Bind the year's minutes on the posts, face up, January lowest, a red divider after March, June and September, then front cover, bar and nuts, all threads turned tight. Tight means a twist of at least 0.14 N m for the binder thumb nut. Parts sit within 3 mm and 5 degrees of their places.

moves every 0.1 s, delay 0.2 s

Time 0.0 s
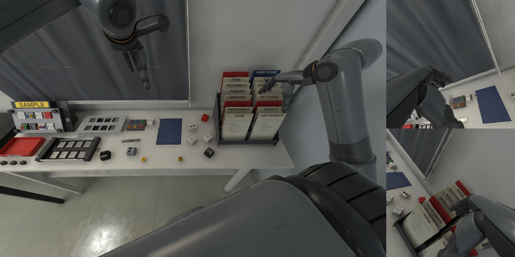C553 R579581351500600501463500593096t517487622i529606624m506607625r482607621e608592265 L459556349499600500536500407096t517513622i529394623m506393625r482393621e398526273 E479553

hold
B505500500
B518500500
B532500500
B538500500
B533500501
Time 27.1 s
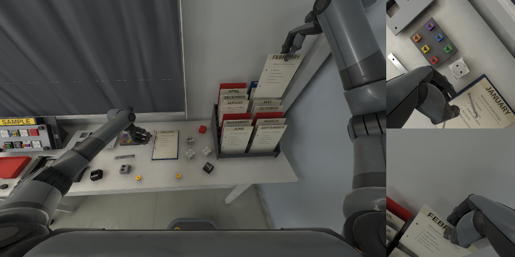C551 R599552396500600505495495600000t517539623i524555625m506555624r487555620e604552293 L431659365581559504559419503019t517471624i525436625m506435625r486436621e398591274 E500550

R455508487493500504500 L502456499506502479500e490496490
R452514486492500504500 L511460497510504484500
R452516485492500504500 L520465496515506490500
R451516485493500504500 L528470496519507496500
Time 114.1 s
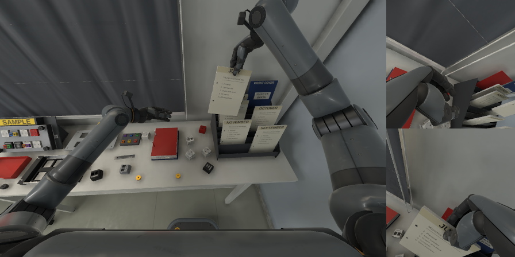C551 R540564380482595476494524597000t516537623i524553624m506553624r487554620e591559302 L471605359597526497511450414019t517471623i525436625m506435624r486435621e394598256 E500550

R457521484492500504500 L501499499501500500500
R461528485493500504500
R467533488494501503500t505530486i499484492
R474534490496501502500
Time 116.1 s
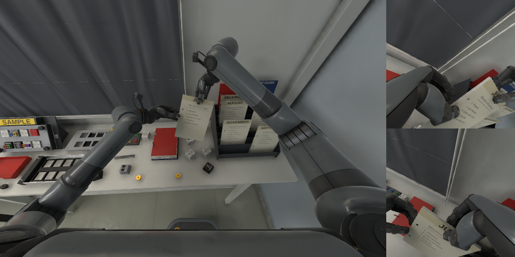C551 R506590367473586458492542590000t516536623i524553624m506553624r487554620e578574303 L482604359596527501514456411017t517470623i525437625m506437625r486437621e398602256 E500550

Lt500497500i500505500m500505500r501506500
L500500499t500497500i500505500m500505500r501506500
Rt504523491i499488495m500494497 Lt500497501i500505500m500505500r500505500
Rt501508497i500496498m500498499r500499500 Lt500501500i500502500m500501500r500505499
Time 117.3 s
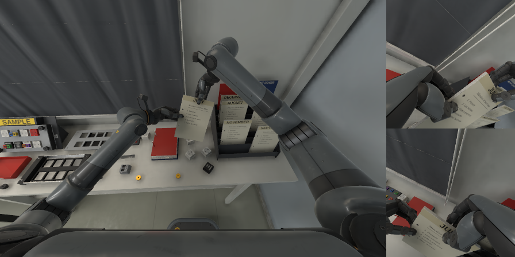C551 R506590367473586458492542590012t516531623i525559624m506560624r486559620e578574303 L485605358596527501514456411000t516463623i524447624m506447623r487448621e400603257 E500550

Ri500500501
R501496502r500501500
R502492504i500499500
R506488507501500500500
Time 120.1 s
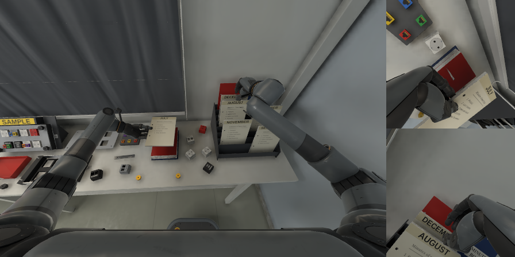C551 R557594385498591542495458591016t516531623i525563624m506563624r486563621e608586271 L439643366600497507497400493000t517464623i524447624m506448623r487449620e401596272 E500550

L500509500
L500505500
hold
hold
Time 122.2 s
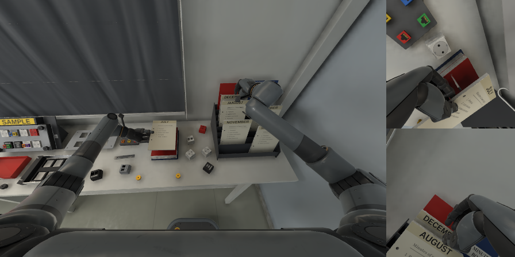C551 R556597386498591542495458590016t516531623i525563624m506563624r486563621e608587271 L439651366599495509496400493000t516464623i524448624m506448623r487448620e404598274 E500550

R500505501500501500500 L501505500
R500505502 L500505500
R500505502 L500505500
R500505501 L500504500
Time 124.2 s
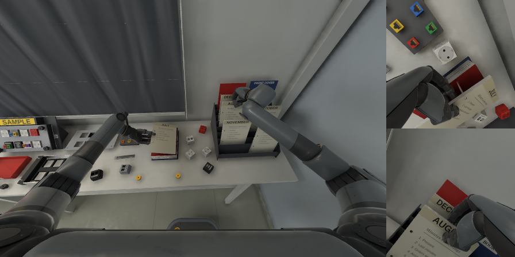C551 R556609385498597526495474596009t517534623i525559625m506559624r486559621e606587273 L439657366597524508524403498014t516472623i525442624m506441623r486442620e402597273 E500550

Rt500499500i500495500m500496500 L499504500497501522500t501496499
Ri500500499m500496500r500501499 L497506500498500520500t502493499i500499500m500499500
Rt501513496i499493497m500498499r500497499 L496509499499500517500t502490499
R499497502499500500500t503526490i499488494m500496497r500496499 L494512499499500512500t502486498
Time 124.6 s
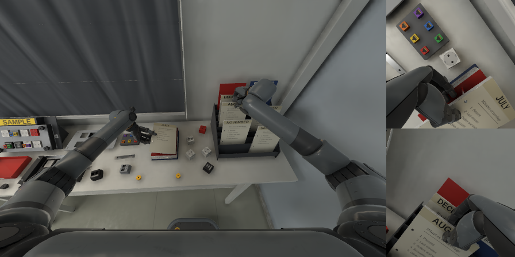C551 R556609385499598520495480598005t517533624i524555625m506555625r487557621e606585276 L438658367584554504554416502025t516479624i525438625m506438624r486437621e400593275 E500550

R499491503t504534484i499482492m500493495r500496498 L493514498498500506500t503481498
R499480504498500499500t504532485r500495498 L493513498498500503500t503476497
R498470503497500499500t505530486m500492496 L492509498t504471496
R497460504497500500500 L491504498t505466494
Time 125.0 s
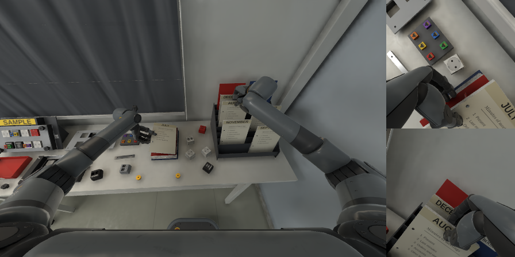C551 R556606385499598518495482598001t516537623i524554624m506555624r487556621e605584278 L435659367577564505564423501035t515488625i525438625m506437624r486437621e399592277 E500550

R497454505496500500500 L488499497t505465493i500498500m500498500r500498500
R496449506496499500500e497473521 L487496498499499498500t505464492
R495446505496499499500 L489492498499499493500t504471491
R497445504496500499500 L495478500501500486500t499503501
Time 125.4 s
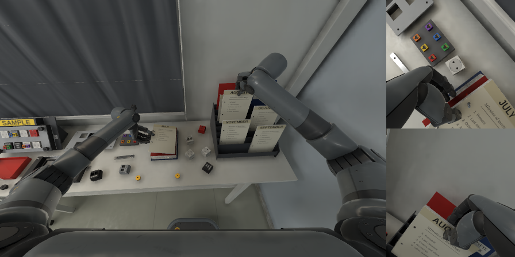C551 R556588386499599513495487599000t517537623i524554625m506554624r487554620e605577283 L432658366576565504565424502014t518467623i525437625m506436624r486436621e397591276 E500550

R500447503495500500500 L497468499502501481500t497515505
R498453500495500501500 L501460499503502478500t497517505
R490463498494501502500 L505459499505503477500
R479479494492501503500 L511462498510504482500
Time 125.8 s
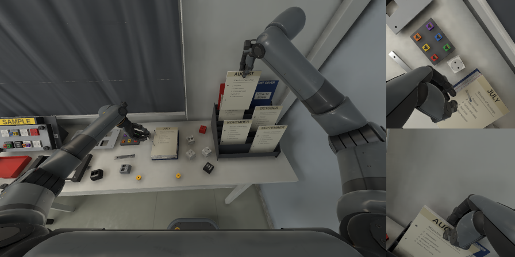C551 R556565387499600506494494600000t517537623i524554624m506554623r487553620e602564292 L431647366589546505546411501012t518463622i525436625m506435624r486435621e395590273 E500550

R469494490490500504500 L518467497515506489500t500502501e491501483
R462506486489500506500 L526471496519507495500
R457514483488501507500 L532473495522507499500
R455518482487501507500 L534474494524507500500
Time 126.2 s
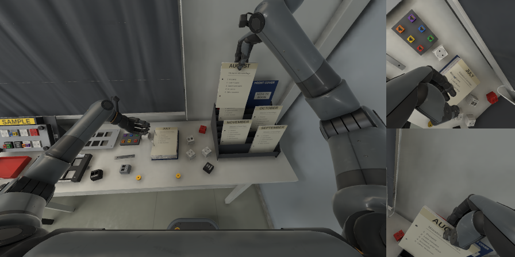C551 R545558383494600494495506600000t517537623i524554624m506554623r487553620e596558299 L438631365597525504525405482019t517471623i525436625m506435624r486435621e392590267 E500550

R455518482487501507500 L534474494524507500500
R457520484488501507500 L533475495524507500500
R460526485489501507500 L533474495524507501500
R466532486490501506500e488515501 L534474495524507501500
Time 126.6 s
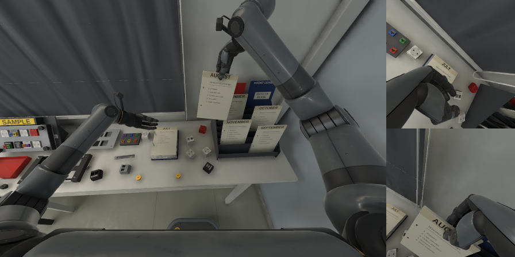C551 R525566375483595475495524597000t517537623i524554624m506554623r487553620e587561304 L453619362597524502521417448019t517471624i525436625m506435624r486435621e390592260 E500550

R471537488491500505500 L535475495523507500500
R477537491493500504500 L531477495521507500500
R481534492495501503500 L526481496518506500500
R486525495497501502500 L518486497513504500500
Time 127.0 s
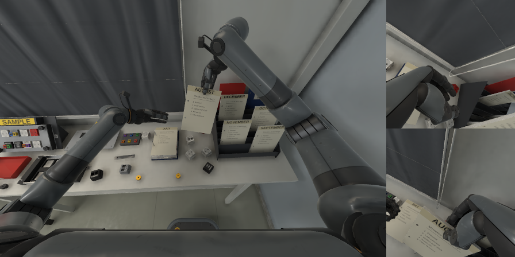C551 R511581369476589462493537592000t517537623i524554624m506553623r487553620e580568304 L467609360597525500515441420019t517471624i525436625m506435624r486435621e392596256 E500550

R492515496498500502500 L511491497508502500500
R497506498499500501500t505531484m500494497r500498500 L505496498504501500500
hold
L500500500
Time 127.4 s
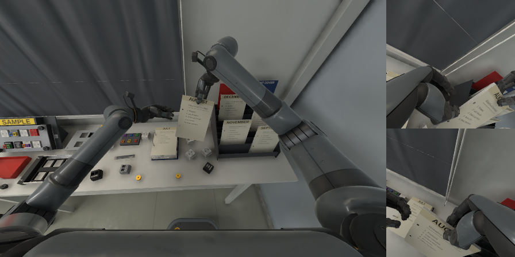C551 R505590367473587458493541591000t517537623i524553624m506553623r487553620e578574303 L474603359597526499511456411019t517471624i525436625m506435624r486435621e394599255 E500550

R500499500
Rt505531485r500497499
hold
L503500500
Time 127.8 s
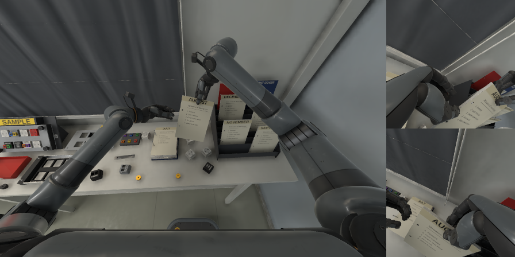C551 R505590367473587458493541591000t517537623i524554624m506554623r487553621e578574303 L474603359597526499511456411019t517471624i525436625m506435624r486435621e394599255 E500550

L508502499499499499500
L514504498498499498500
L519506498
L520505498499500499500t500495500i499505500m500505500r501506500
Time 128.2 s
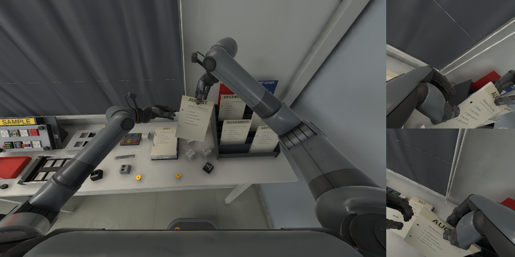C551 R505590367473587458493541591000t517537623i524554624m506554623r487553621e578574303 L476604359597525499511455411019t517471624i525436625m506435624r486435621e395599256 E500550

L518504498
L512502499t500495500i499506500m500505500r501506500
Lt500495500i499506500m500505500r501506500
L501500500t500495500i499506500m500505500r501506500
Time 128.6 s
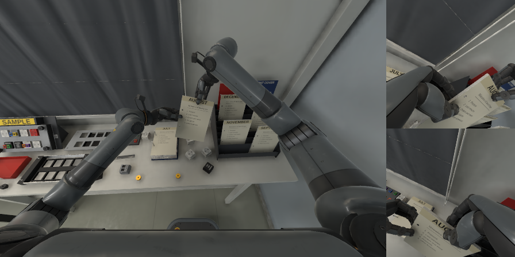C551 R505590367473587458493541591000t517537623i524554624m506554623r487553621e578574303 L484606358597524499510454412011t517467624i525440625m506440624r486440621e399602257 E500550

Lt500495500i499506500m500505500r501506499
Rt502516494i499491496m500497499r500498499 Lt500500499i500503499m500505500r500501499
Rt501500500i500499500m500499500r500501500 Lt501491497i500505498m500501499r500503499
Rt500499500i500501500m500501500 Lt503478491i499511495m500503497r500503499
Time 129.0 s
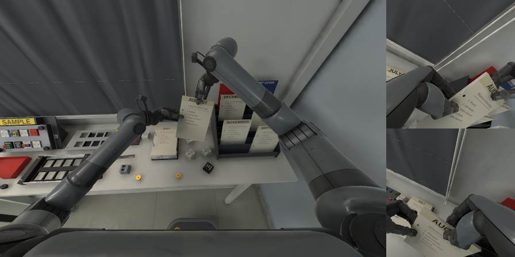C551 R505590367473587458493541591000t517537623i524554624m506553623r487553621e578574303 L485606358597524499510454412003t516465625i524446626m506445625r487446622e400603257 E500550

Rt500499500i500502500m500502500r500502500 Lt505467485i499517492m500506496r500504498
Ri500502500m500503500r500502500 Lt505466483i499518491m500508495r500506497
Rt500498500i500503500m500503500r500503500 Lt505467484m500508496
Rt500496500i501507500m500506501r499507500
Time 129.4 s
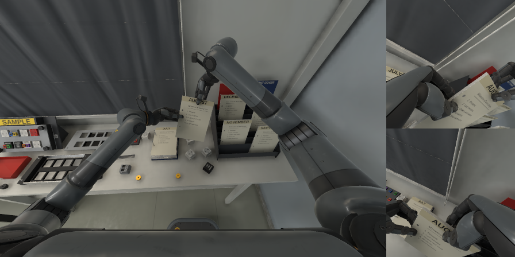C551 R505590367473587458493541591005t517534624i524556625m506555624r487555621e578574303 L485606358597524499510454412000t516462623i524447625m506445624r487445621e400603257 E500550

Rt500497500i501507500 Li498519491r500505498
Ri500504500r500505500 Lt506468484
Rm500502500
R501498501i500499500
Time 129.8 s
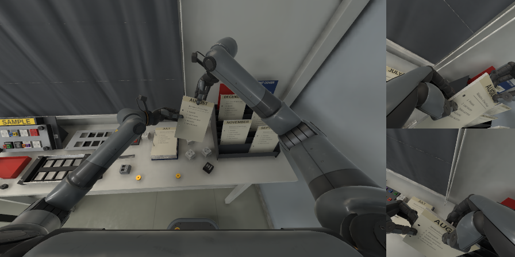C551 R505590367473587458493541591015t517531623i525563625m506562625r486561621e578574303 L485606358597524499510454412000t516462623i524446625m506446624r487446621e400603257 E500550

R501495503
R505490505
R509485507501499501500
R518484507502498502500 L499500500
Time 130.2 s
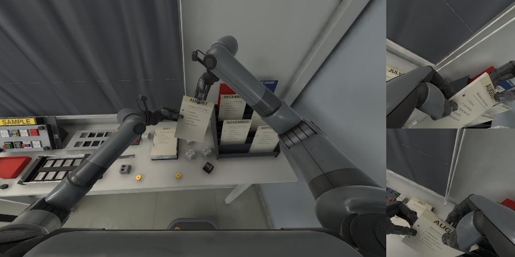C551 R506589368473587458493542591015t517531623i525563625m506563624r486563621e578574303 L485606358597524499510454412000t516462623i524446625m506446624r487446621e400603257 E500550

R528488503503496503500 L496502500498499499500
R539494498505495504500 L491506501494498498500
R548501494508494504500 L486510502490498497500
R552506491509495504500 L481513503487498496500
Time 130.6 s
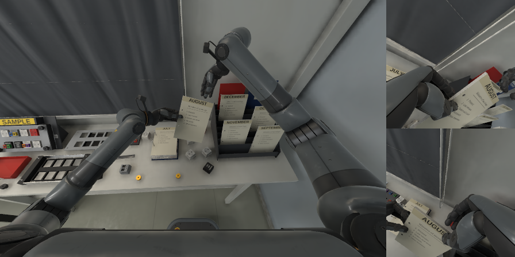C551 R515583370472587460488538592015t517531623i525562625m506563624r486563621e582572303 L484607358597523499511452413000t516462623i524446625m506446624r487447621e400603257 E500550

R553508490509495504500 L476516504485498495500
R552509490509496503500 L473517504484497495500
R550510490509498501500 L473518504484497495500
R549512490509500500500 L473518504483497495500i498520490r500503499
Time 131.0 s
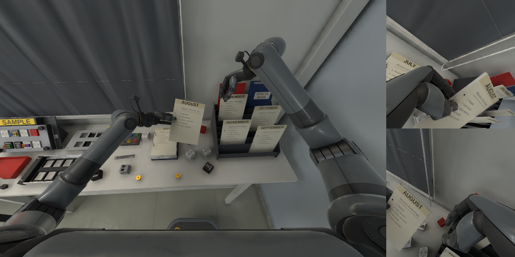C551 R537586367469590470479524595015t517531623i525562625m506563624r486563621e597578290 L475613360599517499510435425000t516462623i524446625m506446624r487447620e397601257 E500550

R550514490510501498500 L473518505483497495500
R550515490511502496500 L473518505483497495500
R550517490512504495500 L473519504483497495500
R549518489513505494500 L473518504483497495500
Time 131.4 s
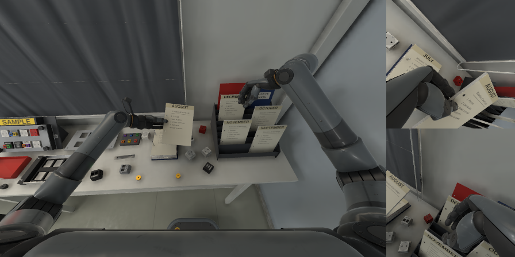C551 R559591363470594484479510597015t517531623i525562625m506563624r486563621e609582273 L463621362600509500508417444000t516462623i524446625m506446624r487447621e396599258 E500550

R547519489513506492500 L474517504484498496500
R547520490513506490500 L474518504484497495500
R545521490513507490500 L474518504484497495500
R541521490512507490500 L475519504484497496500
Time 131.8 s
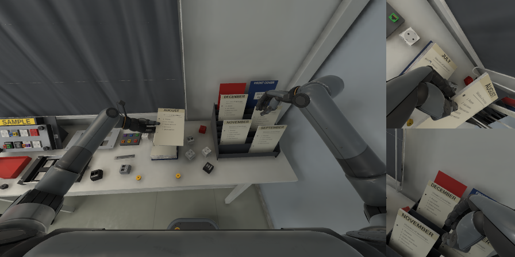C551 R581599360479598505487492599015t517531623i525562625m506563624r486563621e616586254 L451628364600503503503406467000t516462623i524446625m506446624r487447621e396598262 E500550

R535519492510506491500 L478520504486498496500
R527514494508505492500 L483522502490498497500
R518509496505503495500 L490524502493499498500
R510506497503502497500 L495524501
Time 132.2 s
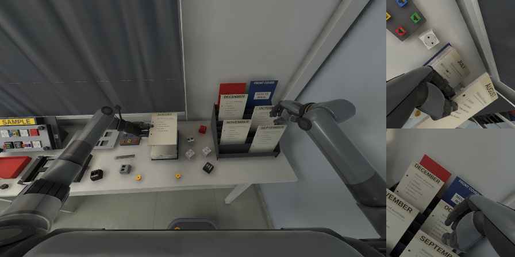C551 R598608357494597523494476597015t517531623i525562625m506563624r486563621e616590237 L441637366600497507498401488000t516462623i524446625m506446624r487447621e398596268 E500550

L498521500
L500516500
L500511500
L500507500
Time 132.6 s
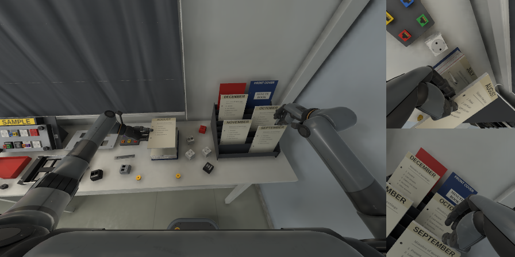C551 R602610356499596527495473596015t517531623i525562625m506563624r486563621e615592232 L439647366600496508497400493000t516462623i524446625m506446624r487446621e402596272 E500550

hold
L500500500
hold
hold
hold
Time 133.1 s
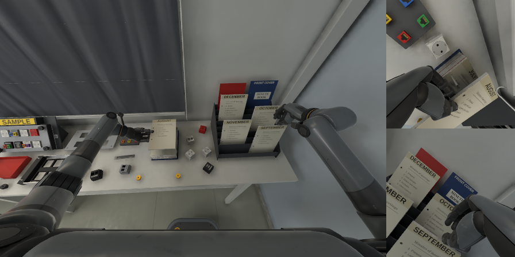C551 R602610356499596527495473596015t517531623i525562625m506563624r486563621e615592233 L439649366600496508497400492000t516462623i524446625m506446624r487446621e403597274 E500550

R500501500 L500501500499500499500
R500503501 L500502499498500499500
R500505501 L501504499497500499500
R500505501 L501504500497501499500
R501505501 L500504500497501499500
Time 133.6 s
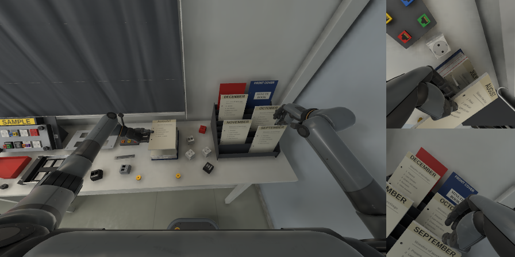C551 R602610356499596527495473596015t517531623i525562625m506563624r486563621e614592233 L439650366600496508496400494000t516462623i524446625m506446624r487446621e404597274 E500550

R501505501 L500505500
R500505501 L501505500499500500500
R500505501 L500505499
R500505501 L500505499
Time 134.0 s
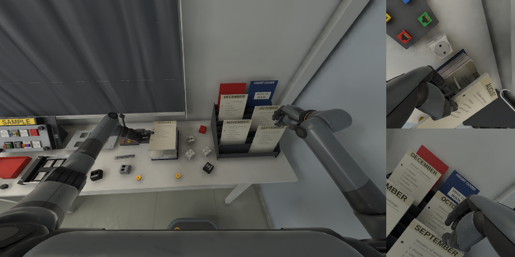C551 R602613357499596527495473596015t517531623i525562625m506563624r486563621e614593233 L439652366600495508495400498000t516462623i524446625m506446624r487446621e405596277 E500550

R500505501 L500505500
R500505501 L500504500
R500505501 L500504500
R500504500
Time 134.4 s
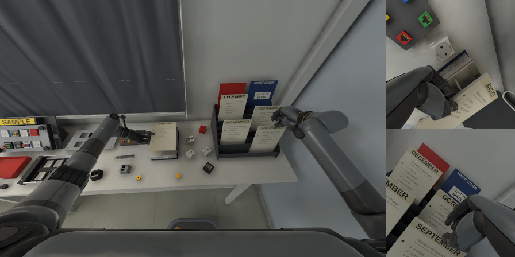C551 R602615357499596527495473596015t517531623i525562625m506563624r486563621e613594233 L439655366600496508496400498000t516462623i524447625m506446624r487446621e407596278 E500550

L500501500
hold
hold
hold
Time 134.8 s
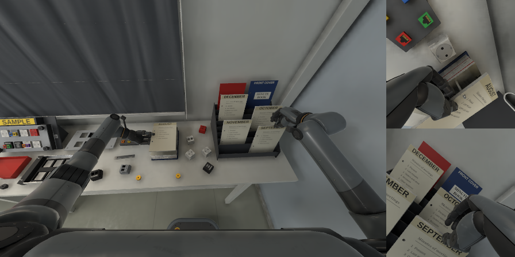C551 R602616357499596527495473596015t517531623i525562625m506563624r486563621e613594233 L439656366600496508496400498000t516462623i524447625m506446624r487446621e408596279 E500550

R500505499501500500500 L500499500500500502500
R500510498 L500498500500500505500t505475489i499515493m500505498r500502499
R501514498 L500498499500500507500t502491497i500505498m500502499r500501500
R501515497499500500500 L500498499499500507500t500501500i500499500m500499500r500499500
R500512497496500500500 L500499500499500507500i500499500
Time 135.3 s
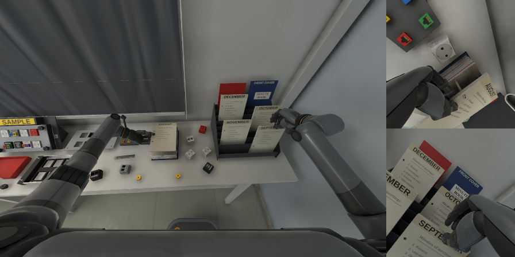C551 R602619357499596528495472596015t517531623i525562625m506563624r486563621e612595232 L439656366600499508499400498000t516462623i524446625m506446624r487446621e407596278 E500550

R500507498492500500500t500502500i500497500m500497500r500498500 L501499501499501508500t500501500i500498500m500498500r500498500
R500502499489500500500t500505500i500495500m500495500r500496500 L501500500498501515500t500501500i500498500m500497500r500497500
R500500499487500499500i499495500m500495500r500495500 L501500500498501521500t500504499i501493500m500494500r499493500e486491496
R499499499488500499500t500504500i499494500m500495500r500495500 L500501499498501525500t501504500r499493500
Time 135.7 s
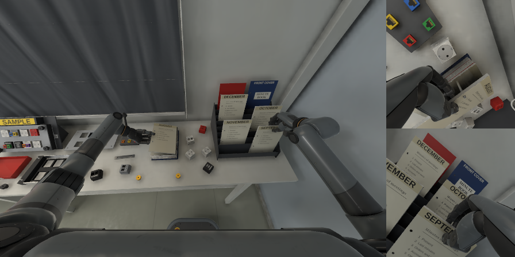C551 R602624356499598522495478597014t517531623i525562625m506562624r486563621e612595233 L439656366599511507511401499005t516465624i524444625m506444624r487445621e404596276 E500550

R500499499491500499500t500504500i499494500m500495500r500495500 L499502500498501526500t501503499m500496501
R500500499495500500500t500499500i499494500m500495500r500495500 L498503500498501524500
Rt500502499i500497499m500500499r501494500 L497505500498501522500
Rt502515495i499492496m500498498r500498499 L494508499499500516500t501495499
